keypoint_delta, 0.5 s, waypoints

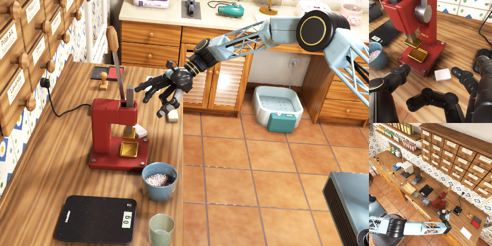R -27 831 1189, -65 60 -46, -50 11 86, 88, tips 0 -55 176, 30 103 172, 0 57 178, -30 -25 119. Camera 980, 6 60 80, 99 -10 0

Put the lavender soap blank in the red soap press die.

R483553548519509495485477483t500500500i500500500m500499500r500500500
